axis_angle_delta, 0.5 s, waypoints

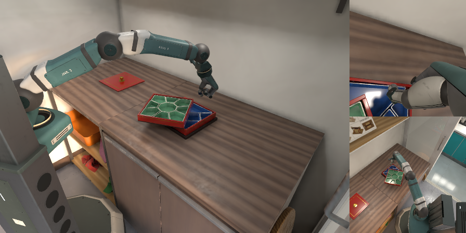R 456 -581 119, -10 32 -94, 40 -85 -33, 0, tips 47 49 115, 21 35 76, 5 40 64. Base. Camera -480 -671 640, 81 20 -56, 24 -97 1

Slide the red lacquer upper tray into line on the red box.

position: -0.5 2.3 0.1; rotation: 0.28 -0.17 -0.94 10.6; thumb: 0.0 0.1 0.0; index: -0.1 -0.2 0.8; middle: 0.0 0.0 0.0
base: 0.0 0.0 0.0
